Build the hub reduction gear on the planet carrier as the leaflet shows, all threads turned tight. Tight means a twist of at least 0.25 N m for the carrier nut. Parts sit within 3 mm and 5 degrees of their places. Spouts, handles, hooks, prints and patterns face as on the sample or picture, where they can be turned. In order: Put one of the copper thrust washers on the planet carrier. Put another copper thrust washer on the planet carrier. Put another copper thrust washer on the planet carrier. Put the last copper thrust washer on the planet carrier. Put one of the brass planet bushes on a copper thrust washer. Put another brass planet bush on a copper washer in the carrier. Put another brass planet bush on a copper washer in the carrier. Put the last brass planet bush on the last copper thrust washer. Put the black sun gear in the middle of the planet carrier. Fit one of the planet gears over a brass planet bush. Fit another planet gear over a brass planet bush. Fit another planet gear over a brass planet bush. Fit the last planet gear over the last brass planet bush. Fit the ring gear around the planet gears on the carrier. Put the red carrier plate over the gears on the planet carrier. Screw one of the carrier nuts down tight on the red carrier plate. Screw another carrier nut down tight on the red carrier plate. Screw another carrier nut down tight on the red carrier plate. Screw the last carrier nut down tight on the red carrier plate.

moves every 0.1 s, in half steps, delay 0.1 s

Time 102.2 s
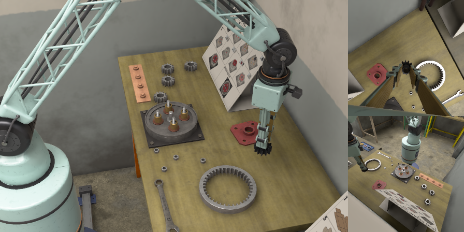C541 R568745512501600500453500412027e475591505

R415486563501502504500
R417494562
R419496561502502506500
R417498564501504504500
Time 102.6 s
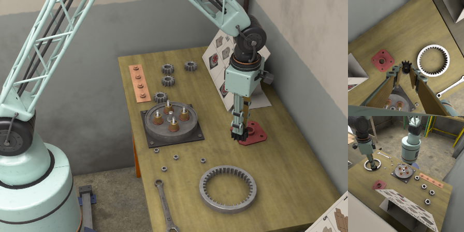C541 R550743526502600499451500413027e462582511

R416498565
R417498562501502504500
R417498562
R417500564502502506500
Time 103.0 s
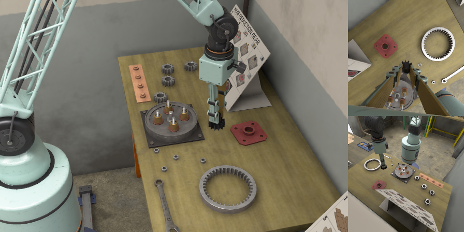C541 R532743540502600499449500414027e450576517

R417498564501504504500
R419498563
R417498562
R417500564
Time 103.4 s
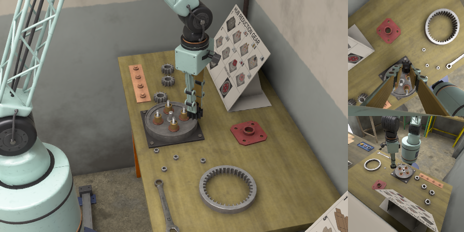C541 R513743553502600499448500415027e440572523

R419502561
R431514554
R446528542
R470536522
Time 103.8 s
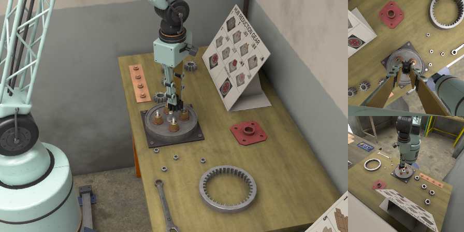C541 R497745566502600499448500415027e431569529

R490534508
R500520500503502503500
hold
hold
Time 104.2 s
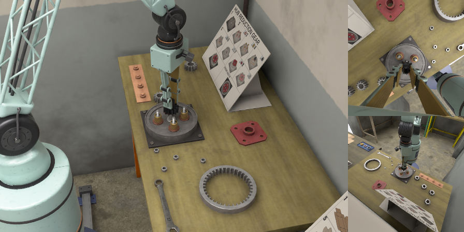C541 R494751568500600500447500415027e434571532

hold
hold
R500502500500496500500
R500508500500494500500
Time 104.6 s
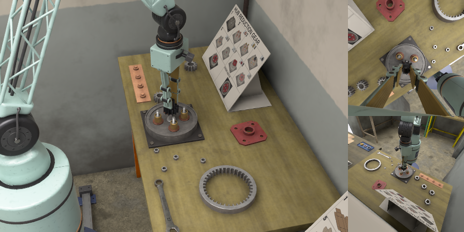C541 R494751568500600500447500415027e434571532

R500510500500496500500
R500508500
R500506500
R500508500
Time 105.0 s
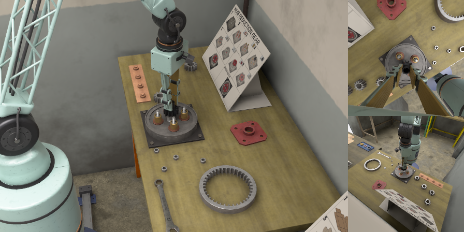C541 R494753568500600500450500414027e436572533

R500508500
R500508500
R500508500
R500510500
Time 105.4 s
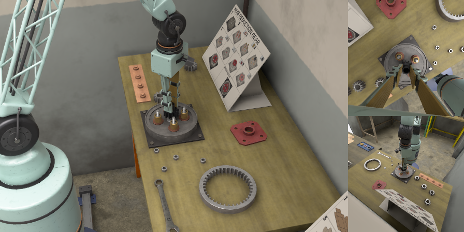C541 R494756568500600500450500414027e437573534

R500510500
R500508500
R500508500
R500508500
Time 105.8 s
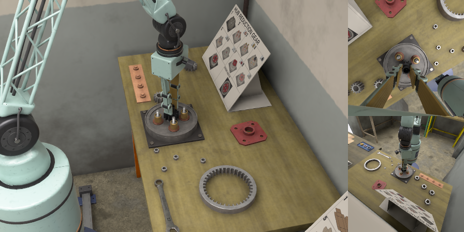C541 R495758568500600500450500414027e439574535

R500508500
R500506500
R500504500
hold
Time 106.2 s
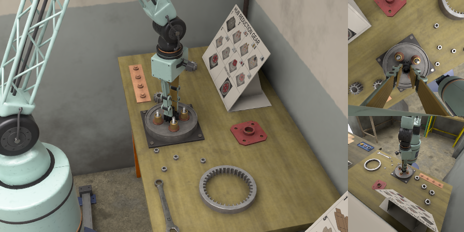C541 R495760568500600500450500414027e441575536

hold
R500500500500500500510
hold
hold
hold
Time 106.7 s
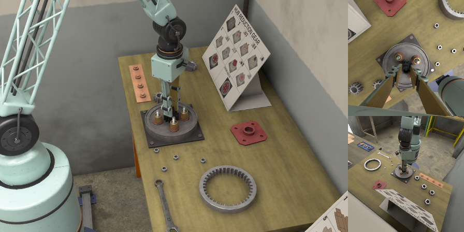C541 R495760568500600500450500414037e441575537

hold
hold
R500480500500500500528
R500458504
